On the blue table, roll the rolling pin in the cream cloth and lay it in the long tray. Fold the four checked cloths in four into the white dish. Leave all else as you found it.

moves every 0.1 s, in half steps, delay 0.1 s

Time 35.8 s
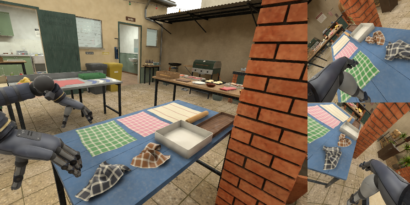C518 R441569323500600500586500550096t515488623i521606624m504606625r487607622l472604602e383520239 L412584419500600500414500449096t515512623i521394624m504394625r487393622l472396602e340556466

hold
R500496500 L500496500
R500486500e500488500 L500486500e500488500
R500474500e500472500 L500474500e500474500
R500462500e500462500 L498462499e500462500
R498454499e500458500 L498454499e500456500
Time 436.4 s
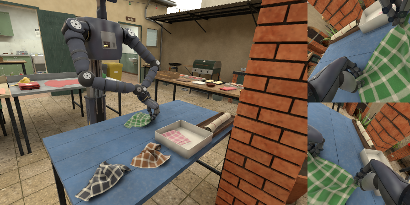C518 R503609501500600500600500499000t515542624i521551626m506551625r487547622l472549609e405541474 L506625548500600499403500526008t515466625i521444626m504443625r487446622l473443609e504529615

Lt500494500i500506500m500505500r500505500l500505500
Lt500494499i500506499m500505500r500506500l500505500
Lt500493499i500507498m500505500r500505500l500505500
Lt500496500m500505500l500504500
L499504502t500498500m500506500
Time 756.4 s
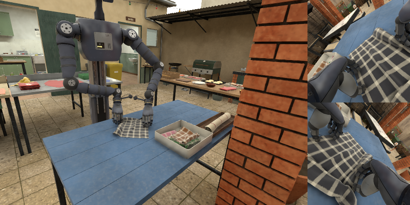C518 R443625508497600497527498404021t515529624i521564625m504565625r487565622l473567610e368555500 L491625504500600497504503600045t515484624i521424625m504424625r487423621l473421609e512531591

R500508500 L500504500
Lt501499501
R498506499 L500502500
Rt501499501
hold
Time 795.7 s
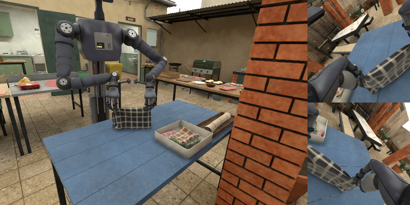C518 R441589490499600491513491401000t516541623i522548625m508551626r487546622l472549609e363552489 L494589493501599489497511599000t514463625i522450625m502452626r487453622l473451609e520521595

R502470455498500499500e499486467 L503470456498500499500
R501474451496500500500e500484465 L503472451497500501500
R504478445e498484469 L503476447496500500500
R504480443498500499500 L504480443
R504486445498500499500 L504488443498500499500
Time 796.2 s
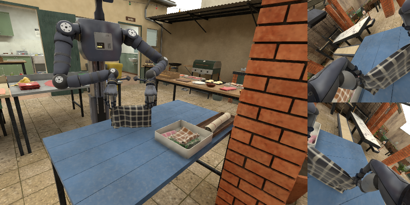C518 R442581474500599489513489401000t516541623i522548625m508551626r487546622l472549609e362548481 L495581478500599486497514599000t514463625i522450626m502452626r487453622l473451609e520522584

R504492445496500500500 L504492445496500498500
R504496445 L504496445
R504498445496500498500 L504498445
R504500445496500498500e493484475 L504500445496500500500
R504502445e496482474 L504500445
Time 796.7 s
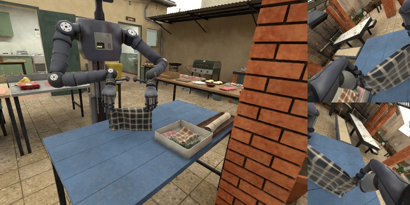C518 R442581460500599486513486402000t516542623i522548625m508551626r487546622l472549609e361544474 L495581464501599484498516599000t514462625i522450626m502452626r487453622l473451609e518524571

R504500443496500500500 L504498445496500498500
R504500445 L504498445
R504498445 L506500444496500498500e489494450
R504498445498500499500 L506500446
R503500451496500498500 L502500453497500501500
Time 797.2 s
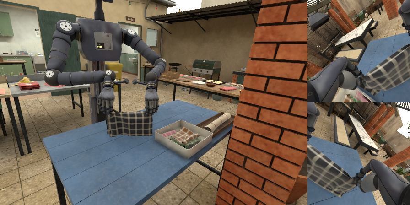C518 R444581445500599484513484402000t516542623i522548625m508551626r487546622l472549609e360540469 L497581448501598482498518598000t514462625i522450626m502452626r487453622l473451609e514523558

R503500462 L502500464
R501500477 L501498477498500499500
R500498489 L501498487
R500498496 L500500496
L501500498
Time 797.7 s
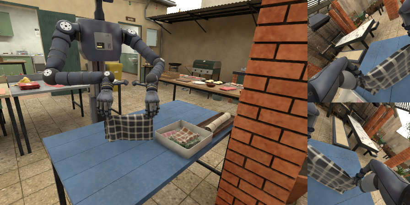C518 R444581438500599483512483402000t516542623i522548625m508551626r487546622l472549609e360539468 L497581442501598481498519598000t514462625i522450626m502452626r487453622l473451609e512522552

L500500500
hold
hold
hold
hold
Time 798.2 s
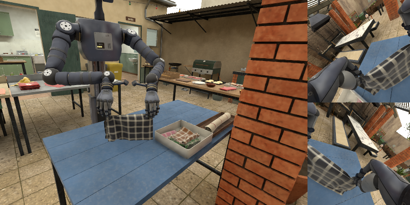C518 R444581438500599483512483402000t516542623i522548625m508551626r487546622l472549609e360539468 L497581442501598480498520598000t514462625i522450626m502452626r487453622l473451609e512522552

hold
hold
hold
hold
hold
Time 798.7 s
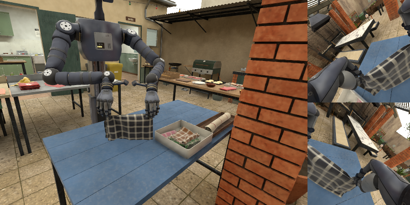C518 R444581438500599483512483402000t516542623i522548625m508551626r487546622l472549609e360539468 L497581442501598480498520598000t514462625i522450626m502452626r487453622l473451609e512522552

hold
hold
hold
hold
hold
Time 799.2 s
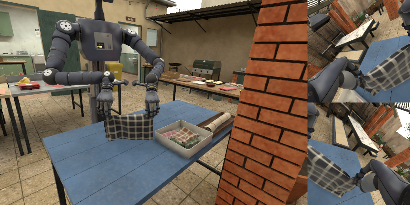C518 R444581438500599483512483402000t516542623i522548625m508551626r487546622l472549609e360539468 L497581442501598480498520598000t514462625i522450626m502452626r487453622l473451609e512522552

hold
hold
hold
hold
hold
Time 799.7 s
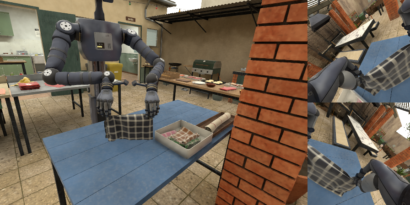C518 R444581438500599483512483402000t516542623i522548625m508551626r487546622l472549609e360539468 L497581442501598480498520598000t514462625i522450626m502452626r487453622l473451609e512522552

hold
hold
hold
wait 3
R498500506 L498500506
R495500511 L497498512
